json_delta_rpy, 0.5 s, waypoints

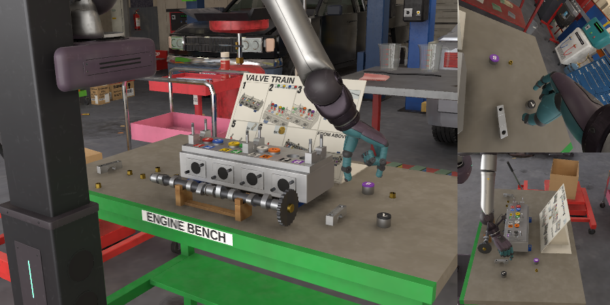R 410 -455 112, 0 1 -100, 79 -62 -1, 41, tips 15 8 124, 15 85 125, 7 43 75, -10 41 66, -21 39 59. Base. Camera -714 -904 499, 78 57 -27, 58 -81 -3

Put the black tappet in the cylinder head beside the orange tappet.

{"arm": {"position": {"x": -9.9, "y": -53.3, "z": -55.8}, "rotation": {"roll": -0.6, "pitch": -0.3, "yaw": -7.0}, "thumb": {"thumb_x": -0.1, "thumb_y": -0.3, "thumb_z": 0.0}, "index": {"index_x": 0.0, "index_y": 0.8, "index_z": 0.0}, "middle": {"middle_x": 0.0, "middle_y": 0.0, "middle_z": 0.1}, "ring": {"ring_x": 0.0, "ring_y": 0.0, "ring_z": 0.2}, "little": {"little_x": -0.1, "little_y": 0.5, "little_z": -0.3}}, "base": {"forward": -0.1, "left": 0.0, "turn_left": 0.0}}
